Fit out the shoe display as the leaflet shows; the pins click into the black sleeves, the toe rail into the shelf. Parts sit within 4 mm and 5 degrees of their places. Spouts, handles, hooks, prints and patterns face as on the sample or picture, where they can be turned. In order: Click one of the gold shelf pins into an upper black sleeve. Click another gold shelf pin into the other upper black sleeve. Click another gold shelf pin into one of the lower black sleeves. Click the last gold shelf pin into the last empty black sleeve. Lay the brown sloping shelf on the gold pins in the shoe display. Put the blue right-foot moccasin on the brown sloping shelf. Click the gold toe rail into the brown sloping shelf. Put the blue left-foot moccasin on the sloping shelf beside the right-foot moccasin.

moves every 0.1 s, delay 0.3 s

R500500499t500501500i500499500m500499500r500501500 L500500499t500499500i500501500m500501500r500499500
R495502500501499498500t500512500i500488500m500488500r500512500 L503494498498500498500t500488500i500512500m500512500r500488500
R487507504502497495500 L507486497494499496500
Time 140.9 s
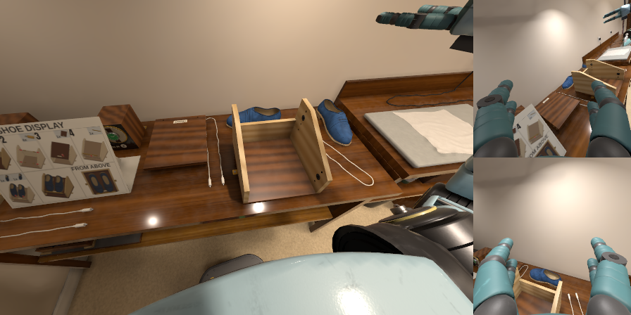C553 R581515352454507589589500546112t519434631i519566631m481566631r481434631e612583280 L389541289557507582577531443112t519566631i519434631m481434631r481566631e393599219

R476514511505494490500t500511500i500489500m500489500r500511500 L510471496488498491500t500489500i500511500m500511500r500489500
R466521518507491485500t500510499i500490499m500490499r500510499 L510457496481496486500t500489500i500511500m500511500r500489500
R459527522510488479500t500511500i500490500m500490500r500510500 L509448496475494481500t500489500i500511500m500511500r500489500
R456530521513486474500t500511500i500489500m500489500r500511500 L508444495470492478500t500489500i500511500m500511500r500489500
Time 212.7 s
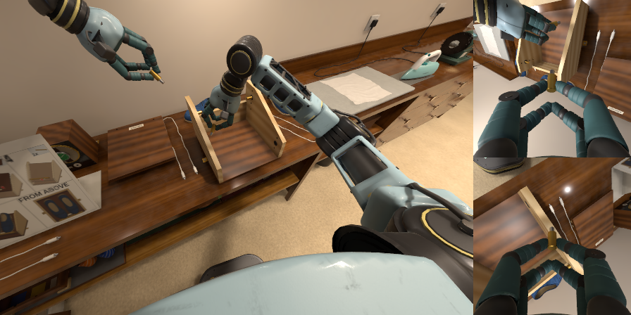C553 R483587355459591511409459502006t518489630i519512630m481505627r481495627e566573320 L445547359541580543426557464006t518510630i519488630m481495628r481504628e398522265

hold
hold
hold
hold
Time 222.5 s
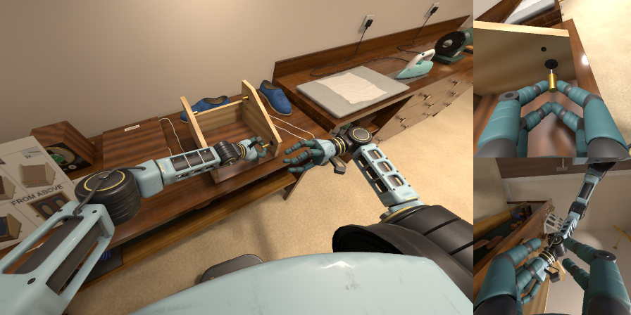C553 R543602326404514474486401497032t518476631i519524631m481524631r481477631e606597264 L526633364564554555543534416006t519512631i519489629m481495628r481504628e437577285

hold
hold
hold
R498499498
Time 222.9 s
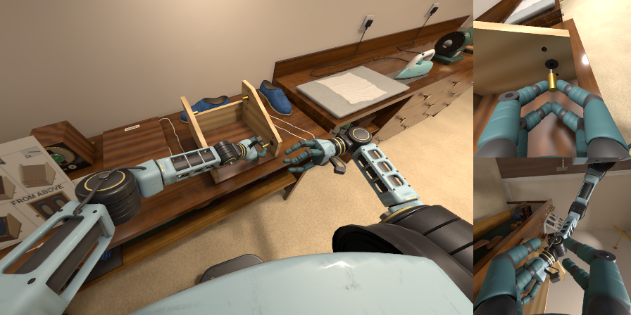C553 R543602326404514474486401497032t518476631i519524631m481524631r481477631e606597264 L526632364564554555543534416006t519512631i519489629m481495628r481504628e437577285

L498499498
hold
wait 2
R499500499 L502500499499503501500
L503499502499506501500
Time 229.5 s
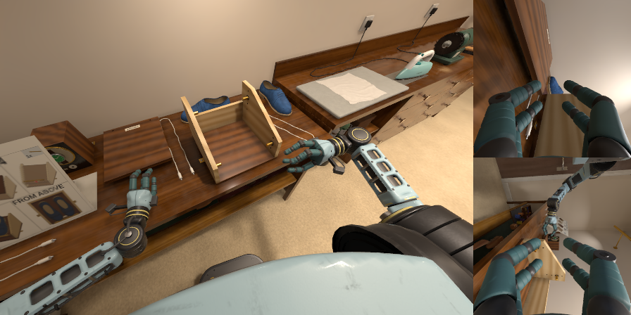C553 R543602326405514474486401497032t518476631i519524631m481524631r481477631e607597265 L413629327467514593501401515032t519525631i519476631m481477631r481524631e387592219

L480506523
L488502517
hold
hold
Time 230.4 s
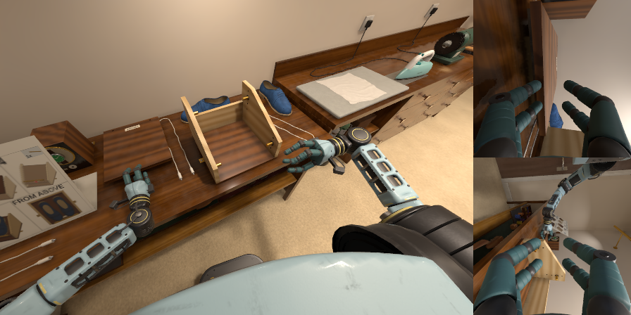C553 R543602326404514474486401497032t518476631i519524631m481524631r481477631e607597265 L403634335454514588494401513032t519525631i519476631m481477631r481524631e392599225

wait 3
R490501501504501500500t500494500i500506501m500506500r500494501
R479502504507502499500t500488500i500512501m500512500r500487501
R461499506513503498500
R448495507519504497500r500492500
R438492506526504496500e489509510
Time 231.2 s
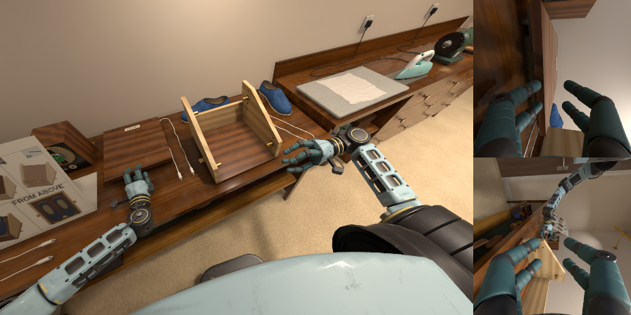C553 R540603327404515475486401494042t518471632i519529631m481528631r481472631e606598265 L403634336454514588494401513032t519525631i519476631m481477631r481524631e392599225

R434491504532505494500
R435491502536504492500
R439491501538504491500
R444492501540503490500
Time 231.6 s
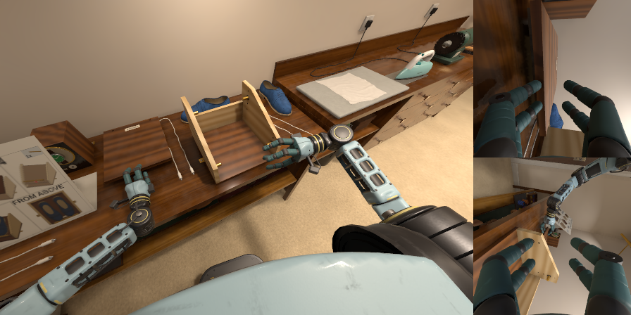C553 R521601330405525484481407468055t518464631i519536632m481535631r481464631e602601269 L403634335454514588494401513032t519525631i519476631m481477631r481524631e393599225

R448494501541501490500
R452496501541500488500
R454498501541498487500
R456499501540497485500
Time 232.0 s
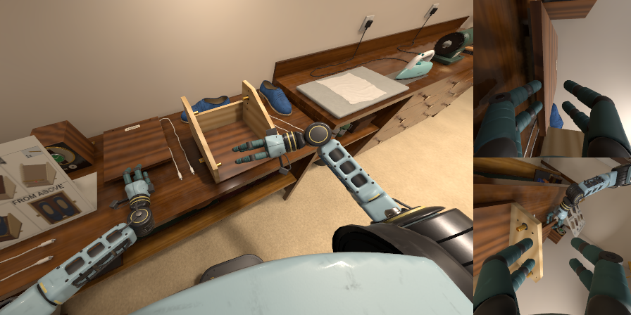C553 R500600331408540502470434431056t518464631i519536632m481536631r481464631e598603275 L403634335454514588494401513032t519525631i519476631m481477631r481524631e393599225

R456500501539496484500
R457501502538496482500
R457502503538495481500e459507528
R458504504537494480500e455505526
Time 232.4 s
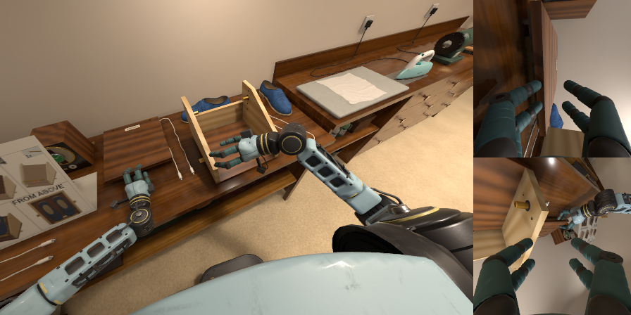C553 R485600332416550520465478409056t518464631i519536632m481536631r481464631e591603285 L403634335454514588494401513032t519525631i519476631m481477631r481524631e393599225

R457505504536493479500
R456508505535493478500
R455510506533493478500
R453514508532492477500
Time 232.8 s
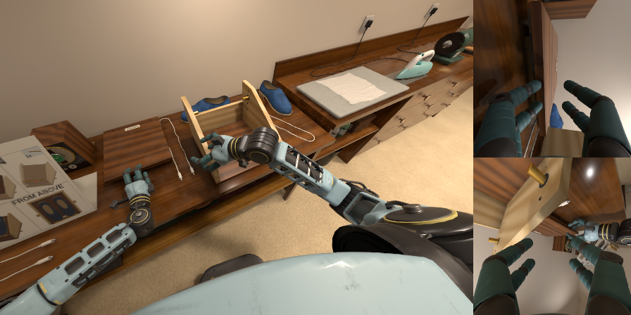C553 R470602334426555538473527408056t518464631i519536632m481536631r481464631e577605294 L403634335454514588494401513032t519525631i519476631m481477631r481524631e393599225

R452517511530492476500
R450523514529492476500
R449529516527492477500
R449538520524493478500
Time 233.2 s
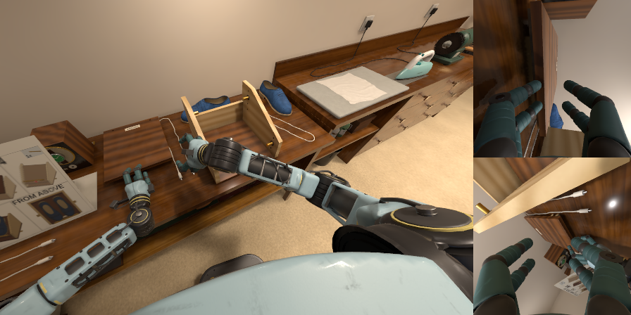C553 R454606338437556553493564424056t518464631i519536632m481536631r481464631e560603302 L403634335454514588494401513032t519525631i519476631m481477631r481524631e393599225

R451544523521494480500
R457549524517495483500
R464549522513496487500
R474540517507497492500
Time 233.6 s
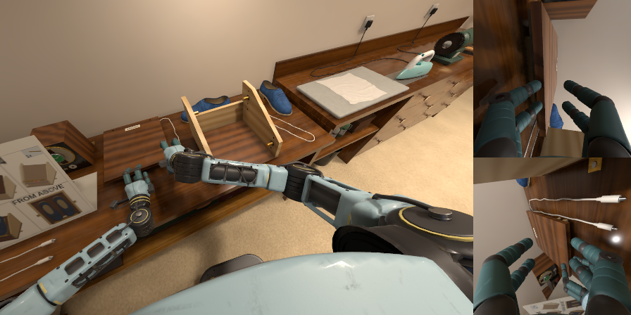C553 R436618345447555565519582446056t518464631i519536632m481536631r481464631e541598305 L403634335454514588494401513032t519525631i519476631m481477631r481524631e393599225

R482527511
R490517505501499499500
R494510502
R498505501
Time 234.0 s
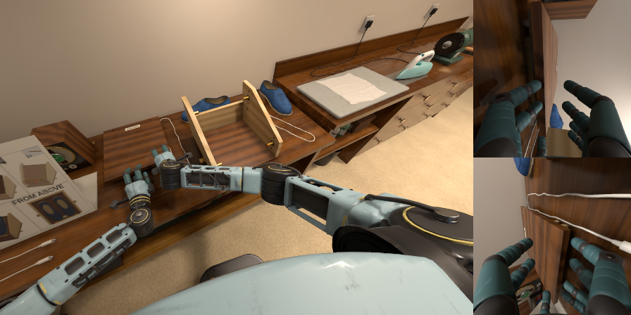C553 R425633352451553569531585457056t518464631i519536632m481536631r481464631e528595301 L403634335454514588494401513032t519525631i519476631m481477631r481524631e393599225

hold
R501500500
hold
hold
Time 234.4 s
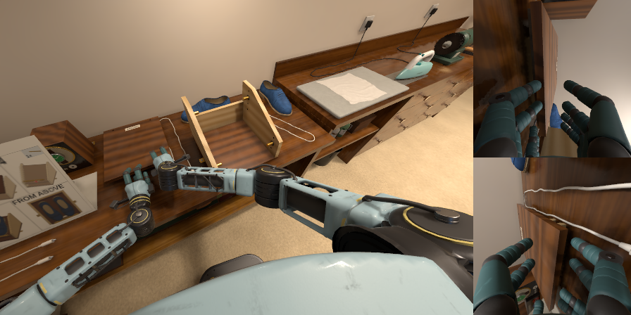C553 R423636353451553569531585457056t518464631i519536632m481536631r481464631e525594300 L403634335454514588494401512032t519525631i519476631m481477631r481524631e393599225

hold
hold
R502499499
R503499500
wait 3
R500503503500501500500 L501498500t500505500i500494500m500494500r500506500
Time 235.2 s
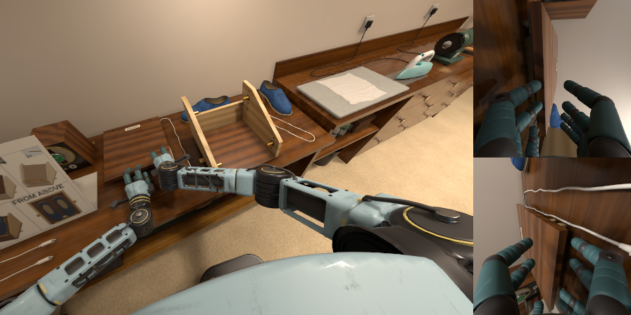C553 R423636353451553569531585457056t518464631i519536632m481536631r481464631e525594300 L403634335454514588494401512032t519525631i519476631m481477631r481524631e393599225

R498506507 L501496500t500508500i500492500m500491500r500508500
R496506509 L500494500499500499500
R496504510 L500493500
R496501510 L500492500m500498500
R497499510 L500491501499500500500
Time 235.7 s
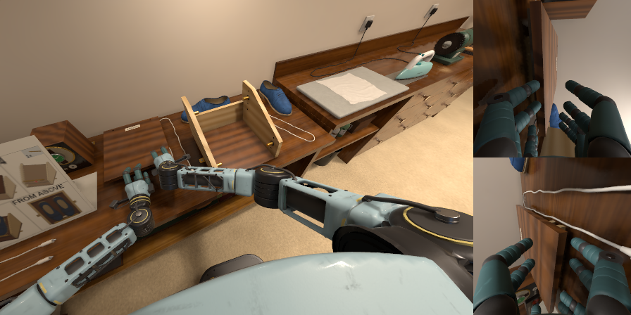C553 R423637354451553569531585457056t518464631i519536632m481536631r481464631e523593299 L403634335454514588494401513043t519530631i519471631m481471631r481529631e393598225

R498495507 L499489501
R500491503 L499488501499500499500
R501486501 L499488501499500499500
R501481500 L500488501499500499500
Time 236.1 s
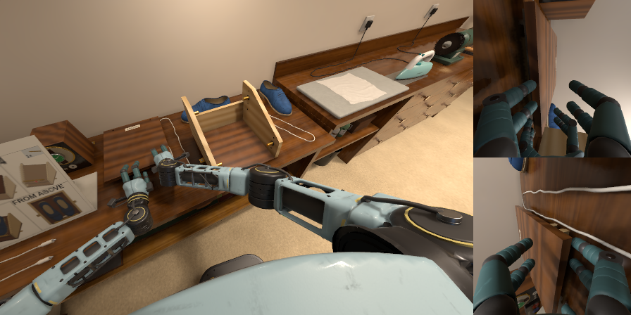C553 R421638358451553569531585457056t518464631i519536632m481536631r481464631e520591299 L403631336454516588493401514048t519532631i519469631m481468631r481532631e392597225

R501477500 L500489500
R500476500i500497499 L500490500499500500500
R500475500i500496499 L500492500499500500500
R500475501m500498500 L500493500
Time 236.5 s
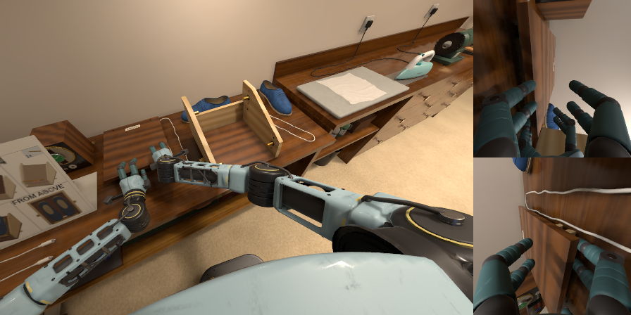C553 R421633359451553569531585457058t518464631i519539632m481537631r481464631e521590300 L402627336455517587492402515048t519532631i519469631m481468631r481532631e390595225

R500476501i500495499 L500494500499500499500
R501480501m500497499 L501495500
R501486500i500495499
hold
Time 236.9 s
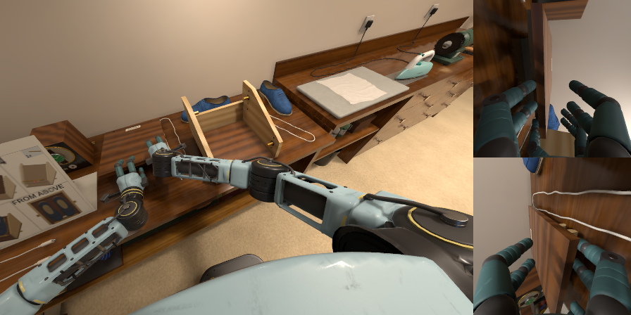C553 R420625359451553569531585457058t518464631i519538631m481537631r481464631e522588303 L402625337455519587491402516048t519532631i519469631m481468631r481532631e390594225

hold
Ri500495500
hold
hold
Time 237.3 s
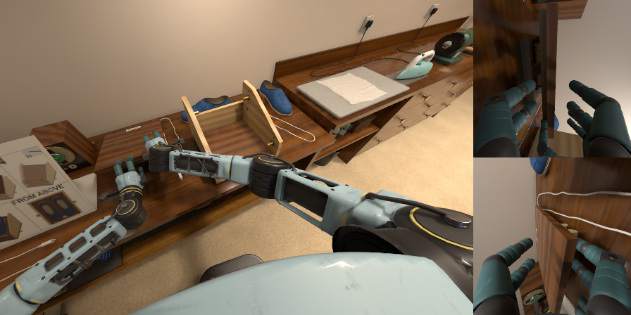C553 R420622360451553569531585457057t518464631i519537631m481536631r481464631e522587303 L402624337455519587491402517048t519532631i519469631m481468631r481532631e389594225

hold
Rm500499501 L502498499
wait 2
L502499499
Ri500495500
hold
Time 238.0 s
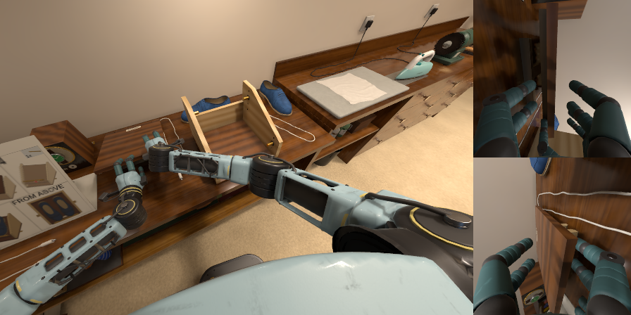C553 R420622360451553569531585457056t518464631i519537631m481536632r481464631e522587303 L402624337455519587491402517048t519532631i519469631m481468631r481532631e389594225

hold
L499502505
L496505513500501501500
Rm500499499 L492507521
L489508525
Ri500494499 L488508526
L487507527
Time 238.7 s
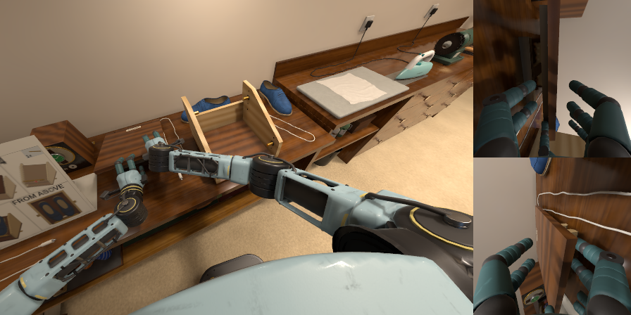C553 R420622360451553569531585457056t518464631i519536631m481536631r481464631e522587303 L401626341455519587491402517048t519532631i519469631m481468631r481532631e390595227

L487506527
L487506526
L489505523
L491504518
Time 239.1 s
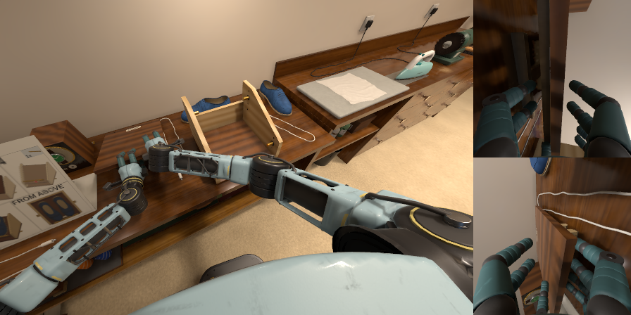C553 R420621360451553569531585457055t518464631i519536631m481535631r481464631e522587303 L396629350455519587492402517048t519532631i519469631m481468631r481532631e393597233

L495502511
Rm500500501
Ri500496500
hold
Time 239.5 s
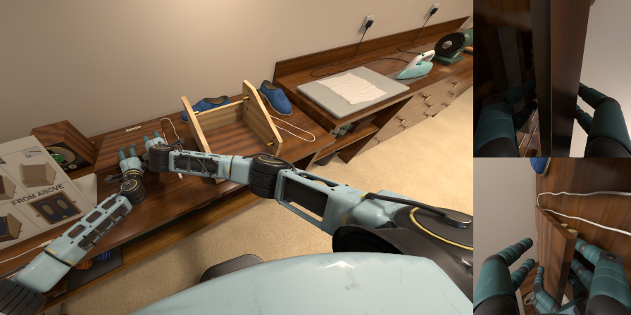C553 R420622359451553569531585457055t518464631i519536631m481535631r481464631e522587303 L392631358455519587492402517048t519532631i519469631m481468631r481532631e396598239

hold
Lt500495500i500504500m500505500r500495500
Ri500495499m500500499
Li500504500m500505500
Lt500495500i500504500m500505500r500496500
Lt500495500i500504500m500505500r500496500
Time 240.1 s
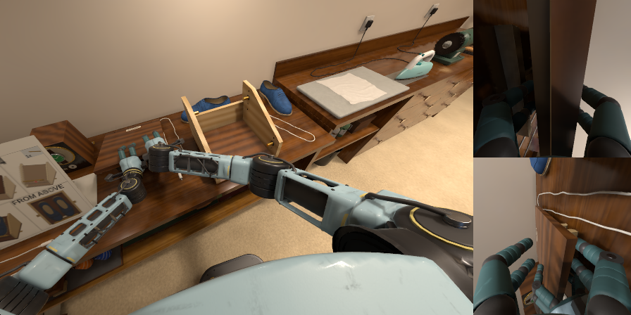C553 R420622359451553569531585457056t518464631i519536631m481536632r481464631e522587303 L392631358455519587492402517044t519530631i519470631m481470631r481530631e396598239

Li500504500m500505500r500496500
Lt500496500i500504500m500505500r500496500
Lt500496500i500504500m500505500r500496500
Lt500496500i500504500m500505500r500496500
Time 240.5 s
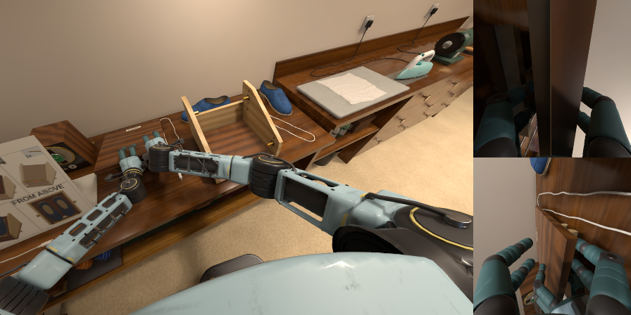C553 R420622360451553569531585457056t518464631i519536631m481536631r481464631e522587303 L392631358455519587492402517034t519524631i519474631m481476631r481525631e396598239

Lt500496500i500504500m500505500r500496500
Lt500496500i500504500m500505500r500496500
Lt500496500i500504500m500505500r500496500
Ri500494500 Lt500501500i500501500m500502500r500501500
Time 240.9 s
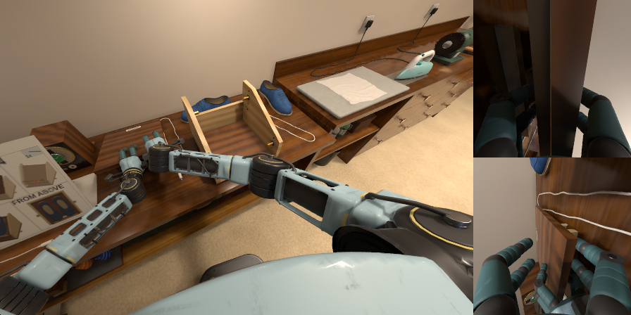C553 R420622360451553569531585457056t518464631i519536631m481536631r481464631e522587303 L392631358455519587492402517025t519520631i519479631m481481631r481521631e396598239

Rm500499501 Lt500487495i500518493m500520491r500481493
Lt500474486i500535479m500537476r500464478
Ri500494499 Lt500466478i500544465m500546461r500454463
Li500541468m500543464r500455464
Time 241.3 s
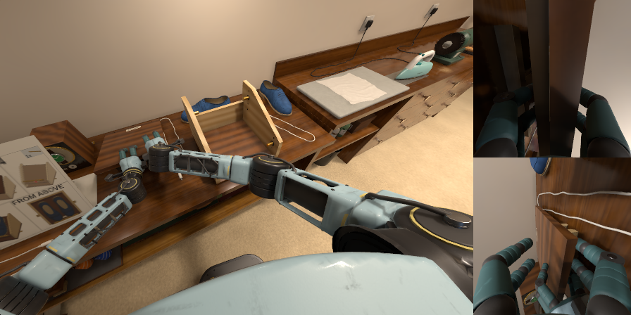C553 R420622360451553569531585457056t518464631i519537631m481536631r481464631e522587303 L392631358455519587492402517020t519518631i519482631m481484632r481519631e396598239

Lt500469480i500539469r500456465
Lt499470481i500538470m500541466
hold
Ri500497500
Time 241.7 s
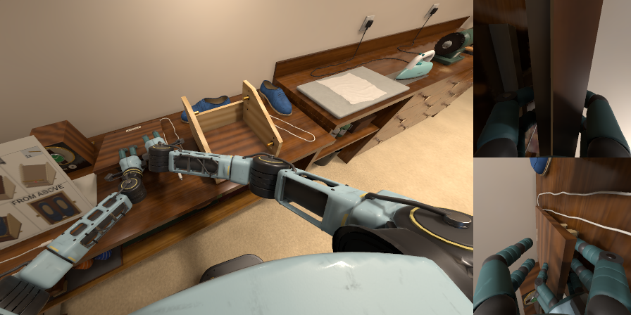C553 R420621359451553569531585457054t518464631i519534631m481536632r481464631e522587303 L392630358455517588493401515010t519515629i519488628m481489629r481515629e396598239

hold
R502499498t500489500i500510501m500512500r500488500
R503500496t500488500i500513501
R509499490i500515500
R518495482i500508499m500505499
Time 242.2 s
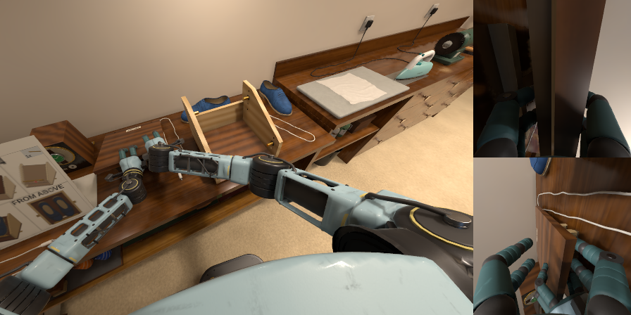C553 R420621359451553569531585457055t518464631i519535631m481536632r481464631e522587303 L392630358455516588493401515010t518515629i519489628m481489629r481515629e396599239

R529490475499500502500i500503499 L502498498498500499500
R538485470497500505500 L502494498500500500500
R547478472493501510500e552521506 L502488497503500502500e497497501
R555468478487501515500e561519505 L502481497507499503500e497497500
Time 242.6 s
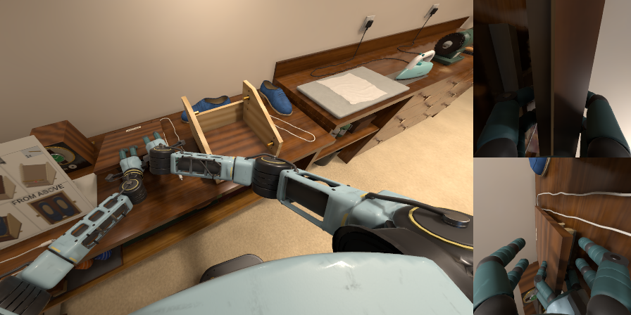C553 R424621356451553569531585457080t518452631i519548631m481547631r481453632e528590305 L392630358455516588493401514010t518515629i519488628m481489629r481515629e397599239

R560462487482502520500 L501474498511499505500t500470481i500537472m500541467
R560459495477502524500 L502466499514500507500
R555460501473503526500 L502461500517500509500
R549463504470503527500 L502460499517500510500
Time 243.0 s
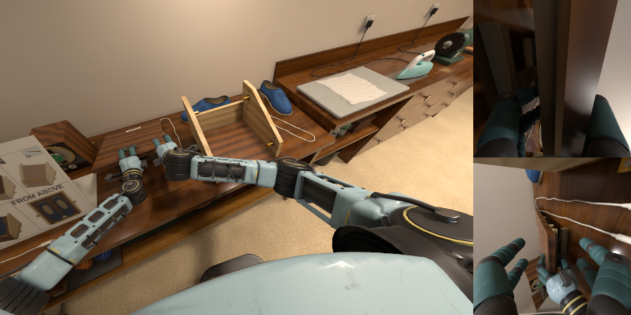C553 R439612347445553564520583448080t518452631i519548631m481548631r481452631e548597306 L392627357455510589495401509009t518514629i519489628m481489629r481514629e396598238

R544467506468503526500 L501460499515501508500
R540470507466503526500 L502456499
R537472507464503524500 L506451498505504502500
R535474507462504523500e526499492 L513446498502508501500
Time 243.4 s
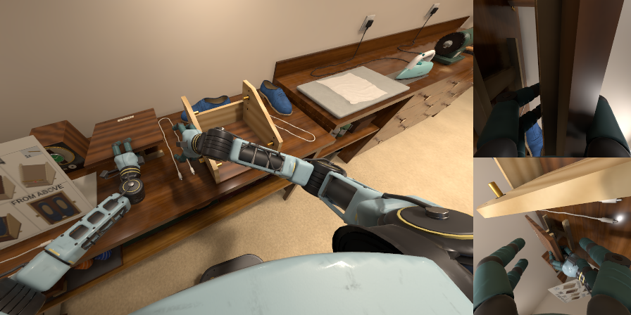C553 R457600347430553549494564423080t518452631i519548631m481548631r481452631e567598305 L392615358455492589504400493009t518514629i519489628m481489629r481514629e395598238

R534476507461503521500e520499492 L521444497502513501500
R534477507460503520500e515500493 L525444496502516501500
R534478507459502518500e511499495 L527447495502519500500
R533479506458502515500 L526452494501521500500
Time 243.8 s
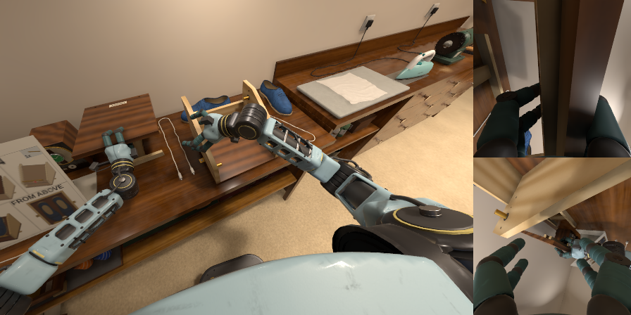C554 R469590349418548530478522405080t518452631i519548631m481548631r481452631e578597302 L394599357460488591505401489009t518514629i519489628m481489629r481514629e389592235

R534479506457502513500 L524457494501522500500
R535480505456501511500 L521461494502523500500i500537473r500457464
R537481504456500510500 L520465494502524500500
R540481503456499509500 L518468493502524499500
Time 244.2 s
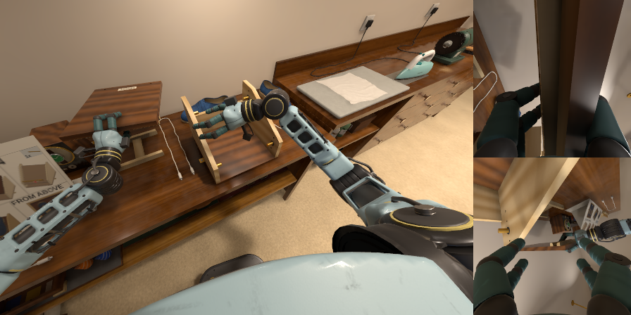C553 R480583351409540510476469408080t518452631i519548631m481548631r481452631e582596301 L403582356482490598502401490009t518514629i519489628m481489629r481514629e382582231

R544482500456499507500 L518470492502524499500
R550481497456498505500 L517472492502524499500
R554481494458497503500 L517473492502524499500
R558481490462496501500 L517476491502524499500
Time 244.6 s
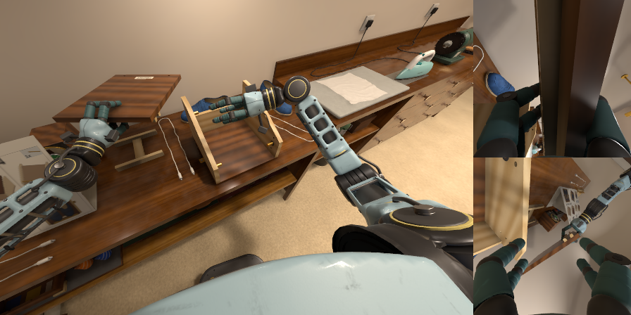C554 R492576353405530492482425437080t518452631i519548631m481548631r481452631e585595301 L410571354509491599498400491009t518514629i519489628m481489629r481514629e378574227

R554483489469496500500 L517478490502524499500
R545485490477497500500 L517481488503524498500
R531489493486498500500 L518484486503523498500
L518489484503523498500
